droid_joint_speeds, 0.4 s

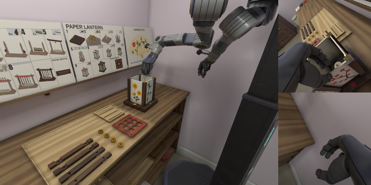R joints -97 76 139 132 -24 -33 -30, 303 -199 217, 0 0 -100, 83 -56 0, 34, tips 15 23 125, 24 71 126, 6 71 125, -10 40 67, -21 39 60. L joints -53 67 85 57 -105 -89 104, 511 139 222, 1 2 -100, 27 -96 -1, 16, tips 15 -31 125, 24 -62 125, 6 -62 125, -10 -40 66, -21 -39 60. Torso joints 726. Base. Camera -256 693 498, 76 -49 -41, -53 -85 3

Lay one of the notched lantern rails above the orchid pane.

[0.00, 0.00, 0.00, 0.00, 0.00, 0.00, 0.00, 0.65, 0.000, 0.000, 0.000, 0.000, 0.000, 0.000, 0.000, 0.000, 0.000, 0.000, 0.000, 0.000, 0.000, 0.000, 0.000, -0.04, 0.14, -0.04, 0.13, -0.09, -0.09, -0.14, 0.83, 0.000, 0.000, 0.000, 0.000, 0.000, 0.000, 0.000, 0.000, 0.000, 0.000, 0.000, 0.000, 0.000, 0.000, 0.000, 0.001, 0.000, 0.000, 0.000]
